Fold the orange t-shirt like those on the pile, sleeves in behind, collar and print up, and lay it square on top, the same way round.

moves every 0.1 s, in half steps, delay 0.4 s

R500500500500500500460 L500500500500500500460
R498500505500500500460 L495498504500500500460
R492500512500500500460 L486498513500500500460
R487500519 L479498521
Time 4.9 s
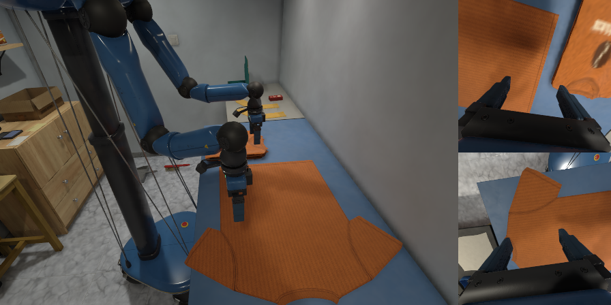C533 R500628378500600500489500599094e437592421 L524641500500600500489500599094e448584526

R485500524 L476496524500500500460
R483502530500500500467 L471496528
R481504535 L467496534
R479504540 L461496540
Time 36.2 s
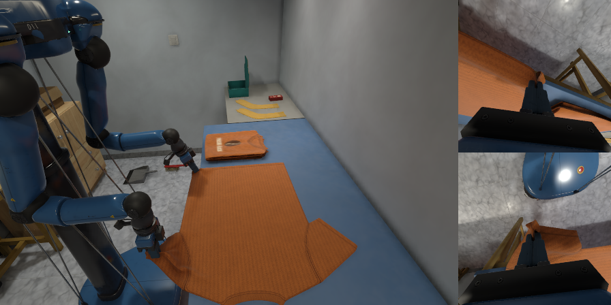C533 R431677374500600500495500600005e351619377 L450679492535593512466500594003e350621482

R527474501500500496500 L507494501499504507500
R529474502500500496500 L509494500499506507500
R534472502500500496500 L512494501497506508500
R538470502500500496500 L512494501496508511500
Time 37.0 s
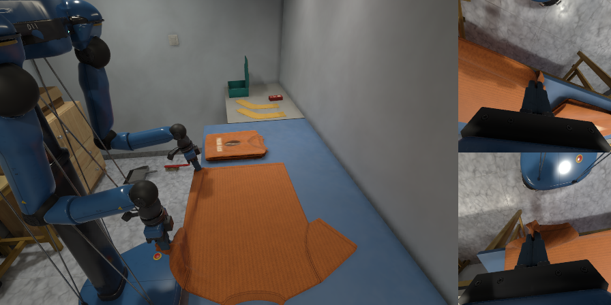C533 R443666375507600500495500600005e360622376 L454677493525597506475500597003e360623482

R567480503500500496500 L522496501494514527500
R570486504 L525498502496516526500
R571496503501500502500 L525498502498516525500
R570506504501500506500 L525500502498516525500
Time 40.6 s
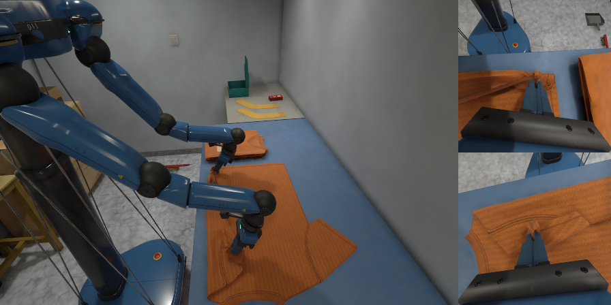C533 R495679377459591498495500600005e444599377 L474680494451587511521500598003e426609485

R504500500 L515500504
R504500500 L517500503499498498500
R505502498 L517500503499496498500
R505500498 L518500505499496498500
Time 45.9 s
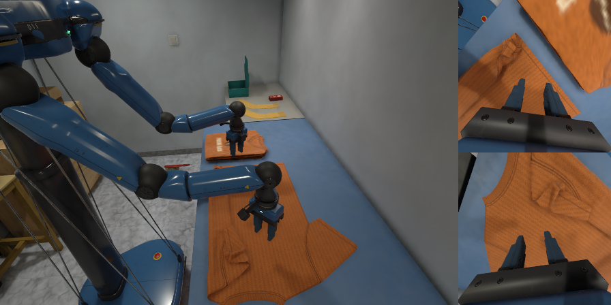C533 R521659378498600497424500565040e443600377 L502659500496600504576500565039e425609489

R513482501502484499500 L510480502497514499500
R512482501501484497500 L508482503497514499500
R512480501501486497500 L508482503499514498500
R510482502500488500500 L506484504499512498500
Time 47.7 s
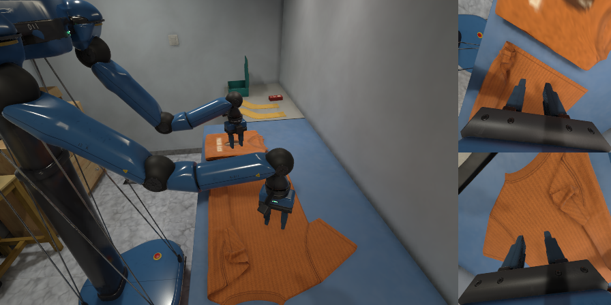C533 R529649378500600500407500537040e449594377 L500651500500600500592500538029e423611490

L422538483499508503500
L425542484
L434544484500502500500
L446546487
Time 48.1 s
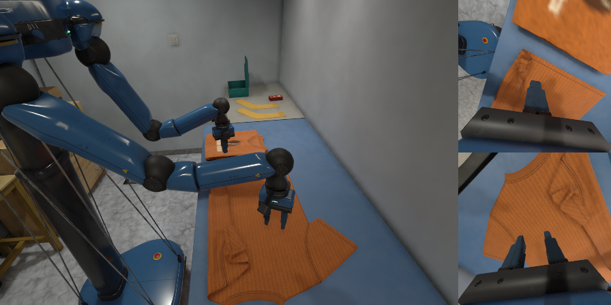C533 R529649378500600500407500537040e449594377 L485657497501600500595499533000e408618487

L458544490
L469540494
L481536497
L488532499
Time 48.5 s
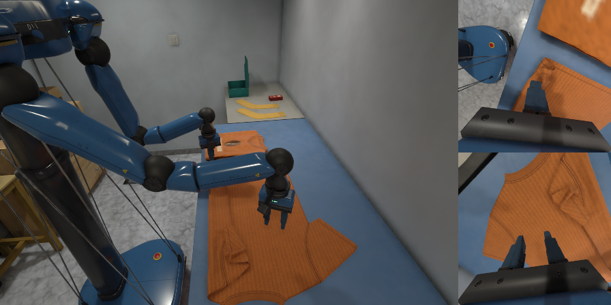C533 R529649378500600500407500537040e449594377 L469666493500600500596500529000e391623485

L494526501
L496522502
L500518500
L500514500
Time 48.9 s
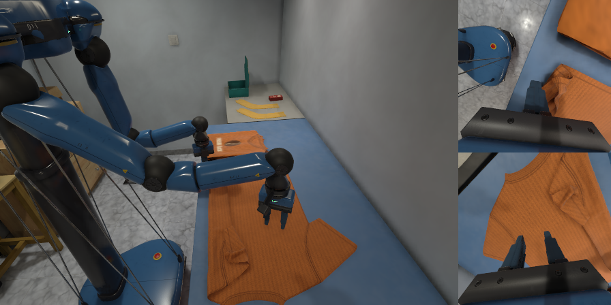C533 R529649378500600500407500537040e449594377 L462675492500600500596500529000e383624484

L501512502
L501510502
hold
L500502500
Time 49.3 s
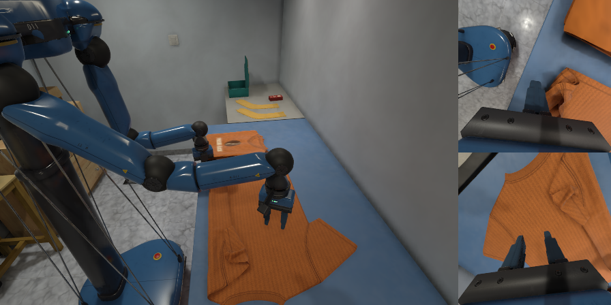C533 R529649378500600500407500537040e449594377 L461680492500600499596500529000e382624484

L500500500
hold
hold
hold
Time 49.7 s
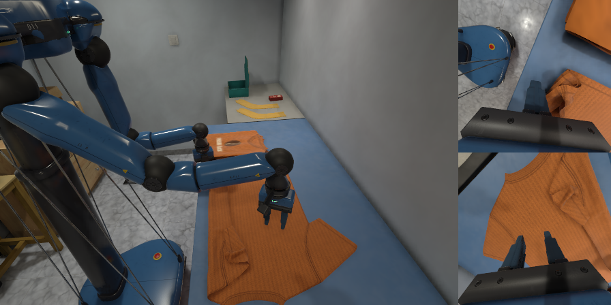C533 R529649378500600500407500537040e449594377 L461682492500600499596500529000e382624484

L507500501
L515502504
L520502506
L520500506
L520500506
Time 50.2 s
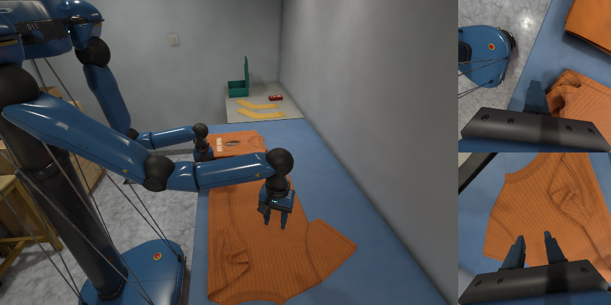C533 R529649378500600500407500537040e449594377 L462682492500600499596500529000e383624484

L525500506
L527500507
L528502509
L531502510502500499500
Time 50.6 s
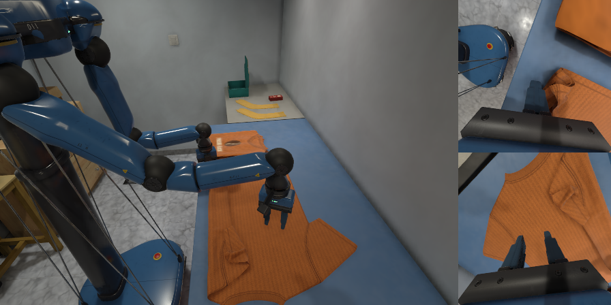C533 R529649378500600500407500537040e449594377 L466683493500600499596500529000e387623485

L535500510
L535498510
L536498512
L536500512
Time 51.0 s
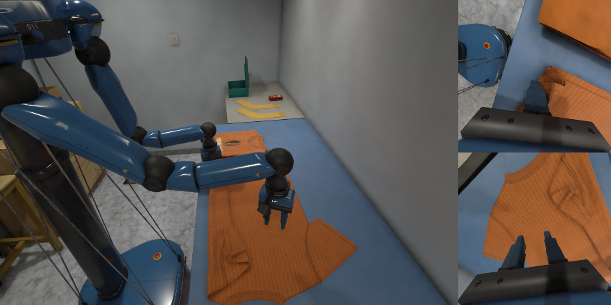C533 R529649378500600500407501537040e449594377 L471683495500600499596500529000e392623485

L536500512
L536502512
L538502511
L538502511
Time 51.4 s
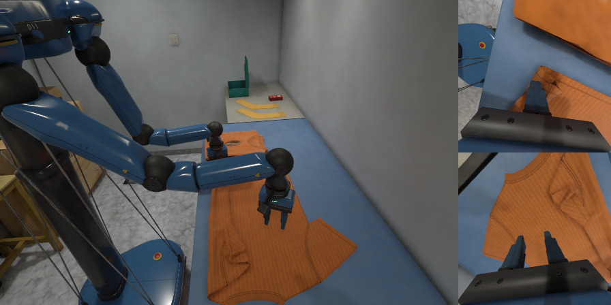C533 R529649378500600500407500537040e449594377 L479683497500600500596500529000e400621487

L538502511
L538498511
L537492510
L536486508
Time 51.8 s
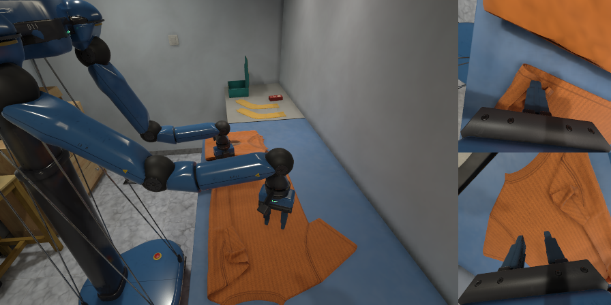C533 R529649378500600500407500537040e449594377 L487684500500600500596500529000e408618488

L536478508
L534468507
L530460504500502500500
L526452504500508500500
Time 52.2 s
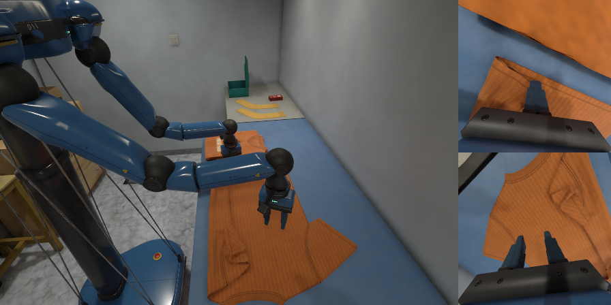C533 R529649378500600500407500537040e449594377 L497683502500600500596500529000e419613490

L521446504500514500539
L516444502500518500500
L511446500500518500500
L511448500500516500500
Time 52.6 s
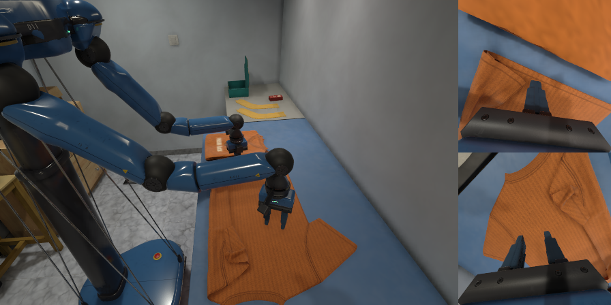C533 R529649378500600500407500537040e449594377 L503677503500600500596500528000e425609491

L511450500500514500500
L509454500500514500500
L506460499500512500500
L503474501500508500500
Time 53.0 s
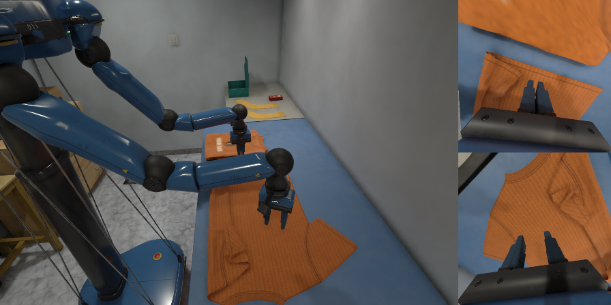C533 R529649378500600500407500537040e449594377 L507664504500600500599500515022e429607491

hold
hold
hold
hold
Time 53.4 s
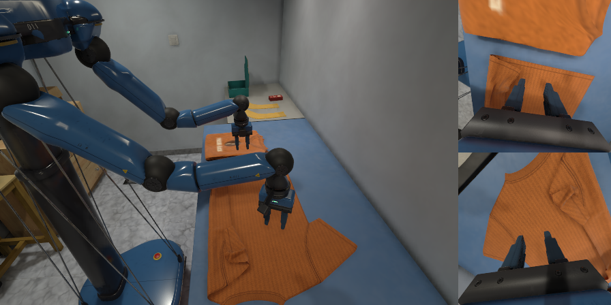C533 R529649378500600500407500537040e449594377 L509655504500600500600500506039e430605492

B503499502
B508499504
L502500499 B512499506
B515498508
B518497511
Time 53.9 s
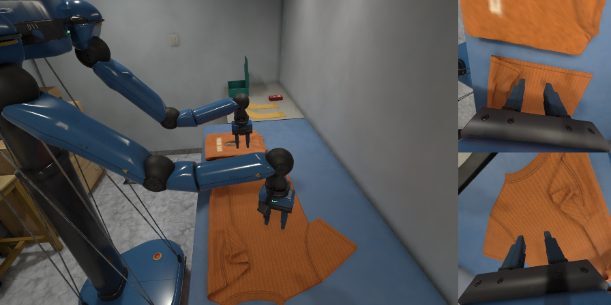C533 R529649378500600500407501537040e449594377 L509654504501600500600499505039e431605492

B522497512
B525497513
B527497515
B528496516
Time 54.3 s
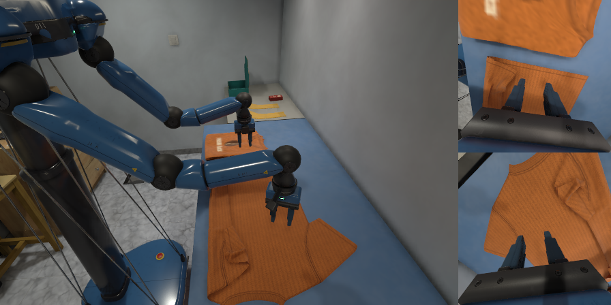C533 R537649382500600500406501535040e457594379 L514654507500600500600500507039e436605493

B530496516
B531496517
B531496517
B531496517
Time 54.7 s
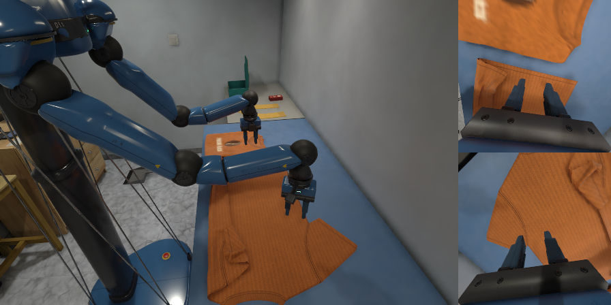C533 R549649388500600500405501531040e467594381 L521654512500600500599500511039e442605495

B530497517
B529497516
R498498501 B528496515
B526496514
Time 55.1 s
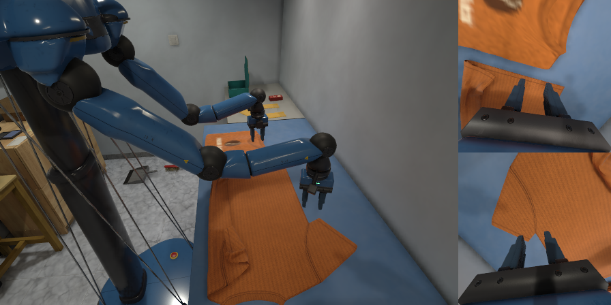C533 R564649397500600500403500526040e483594386 L530654520500600500599500516039e452605498

B523497513
B520498511
B516498509
B513498507
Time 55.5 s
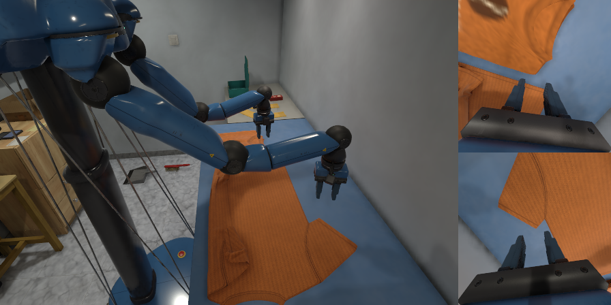C533 R578649407500600500402500521040e498594391 L538654527500600500598500521039e462605502

B510499506
B506499503
hold
hold
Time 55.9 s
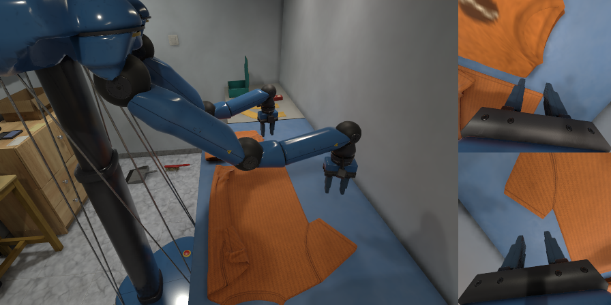C533 R587649413500600500402500518040e508594396 L544654532500600500597500524039e468605505

hold
hold
hold
hold
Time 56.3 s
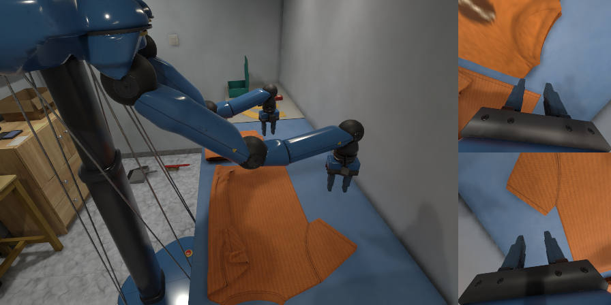C533 R590649415500600500402500518040e511594397 L545654533500600500597500525039e470605506

hold
hold
hold
R501502487500498500497 L503500488500502500500
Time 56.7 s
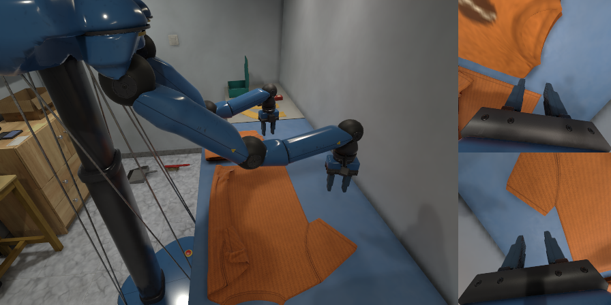C533 R589649414500600500402501518040e511594397 L545654533500600500597500525039e470605506

R505504472500494500500 L510500474500506500500
R507508453500490500500 L521500458500510500500
R510512439500488500500 L527500444500512500500
R512516424500484500500 L530502430500514500500
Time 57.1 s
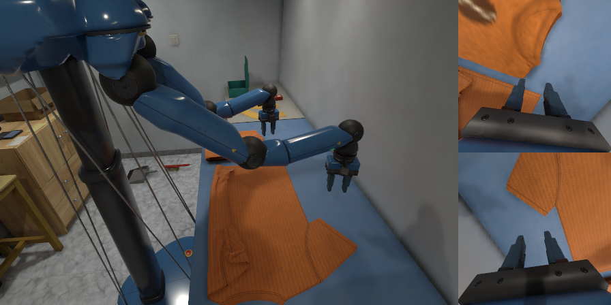C533 R589649413500600500401501517040e511594396 L545654532500600500597500524039e470605505

R513516417500482500500 L534502423500514500500
R511514423500484500500 L532502429500514500500
R509512432500486500500 L527500438500514500500
R507508448500490500500 L519502454498510501500
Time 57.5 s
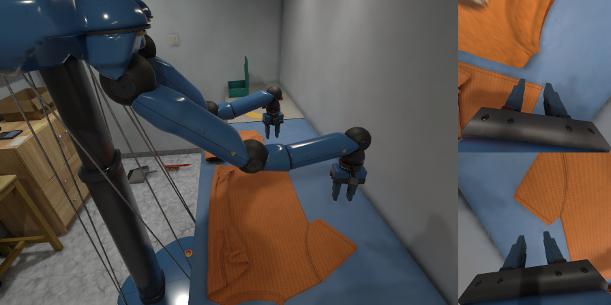C533 R591652401500600500400500508037e512594390 L550655521500600500599500515039e473604501

R504506465500494500500 L515500469497506499500
R502502484 L509500485499504498500
L500500496
R500498500 L497500499500500500500
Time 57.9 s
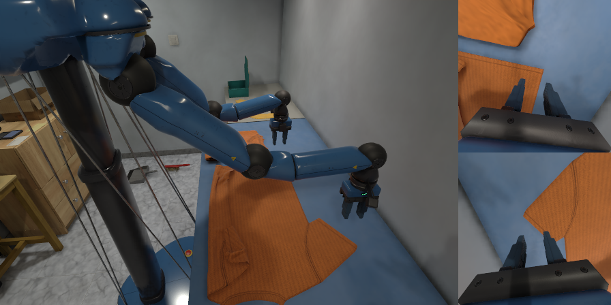C533 R594655386500600500400500497037e514593384 L556655507499600500600501506039e477601495

hold
R500500500
R500508500e498510501 L500508500e500508500
R500522500e498524501 L500522500e500522500
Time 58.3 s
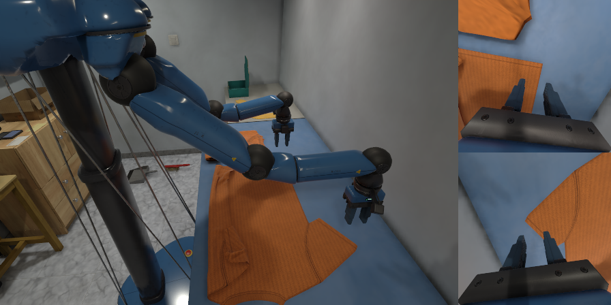C533 R594655384500600500400500496037e514592383 L557655505500600500600500504039e478601494

R500538500e498538501 L500536500e500536500
R500548500e500542500 L500546500e500542500
R500552500e500542500 L500552500e500542500
R500546500e500542500 L500546500e500542500
R500540500e498544501 L500540500e500542500
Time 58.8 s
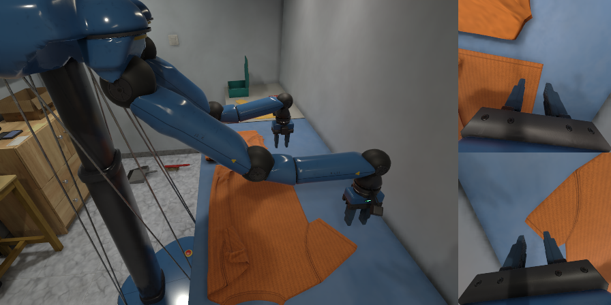C533 R594659384500600500400500496037e514597383 L557659505500600500600500504039e478606494

R500540500e498544501 L500540500e500542500
R498542501e498544501 L500542500e500542500
R500540500e498542501 L500540500e500542500
R500530500e498542501 L498530501e500542500
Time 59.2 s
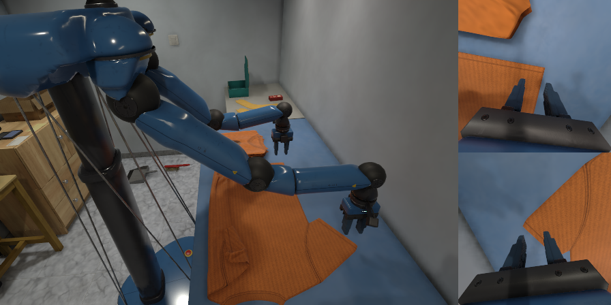C533 R594669384500600500400500496037e514604383 L557668505500600500600500504039e478613494

R500514500e498530501 L498516501e500528500
hold
hold
hold
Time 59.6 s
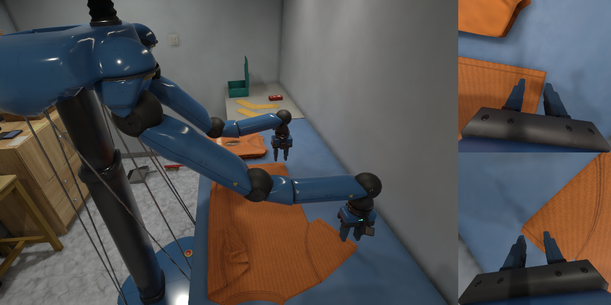C533 R594679384500600500400500496037e514616383 L557679505500600500600500504039e478624494

hold
R500504500 L500504500
R500508500500498500500 L500508500
R500514500 L497512499
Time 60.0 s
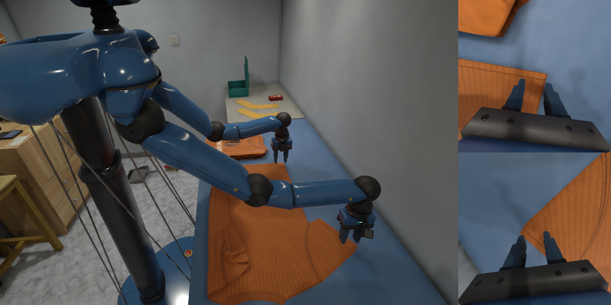C533 R594679384500600500400500496037e514617383 L557680505500600500600500504039e478626494

R500518500 L497516499
R500518500 L497520499
R500518500 L498518501
R500514500 L500514500
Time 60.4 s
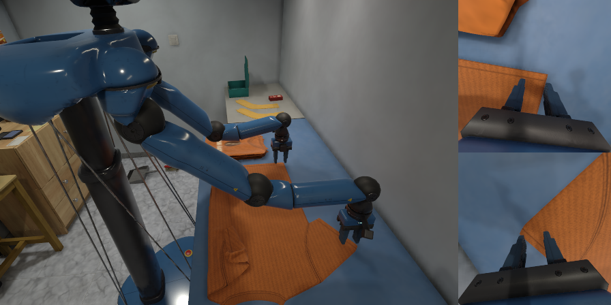C533 R594680384500600500400500495037e514617383 L557680505500600500600500504039e478626494

R500510500 L500508500
L499504498
hold
hold
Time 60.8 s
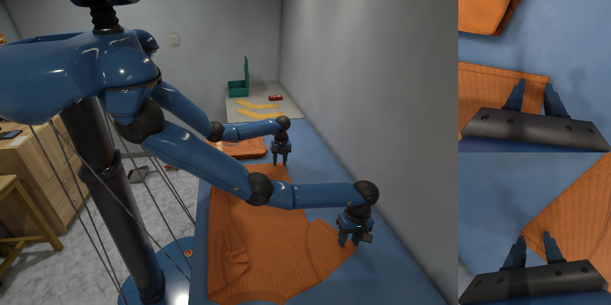C533 R594685384500600500400500495037e515616383 L557685505500600500600500504039e477626494

hold
hold
hold
R500502500 L500502500
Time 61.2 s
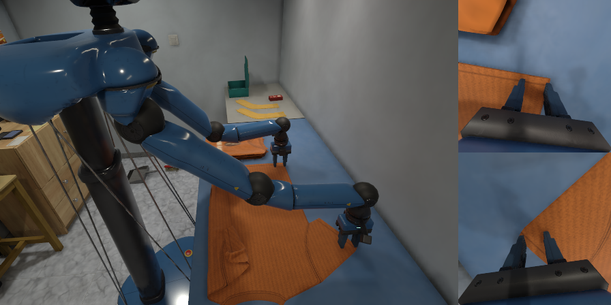C533 R594686384500600500400500495037e515616383 L557686505500600500600500504039e477626494

R500504500 L500504500
R500506500 L500504500
L500506500
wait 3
L500508500
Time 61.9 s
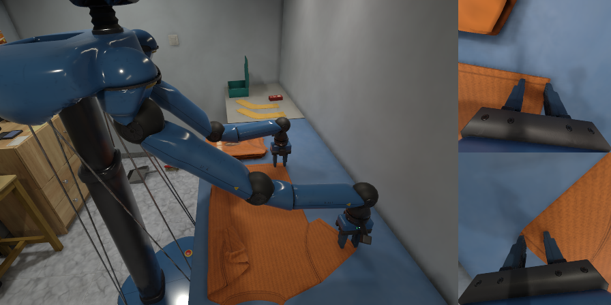C533 R594686384500600500400500495037e515615383 L557686505500600500600500504039e478626494

R500506500
R500508500 L500506500
hold
hold
R500506500 L500508500
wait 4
R500508500498500501490 L500506500500500500490
R500508500498500501490 L500506500500500500490
R500506500500500500490 L500508500500500500490
hold
R500508500 L500508500500500500495
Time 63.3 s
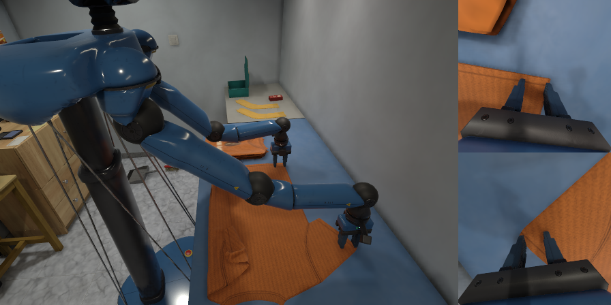C533 R594686384500600500400500495037e515615383 L557686505500600500600500504039e478626494

R500508500500500500504 L500508500500500500504
R498508501500500500497 L500506500500500500496
R496508500 L498508501
R493508499501500502490 L494508501500500500490
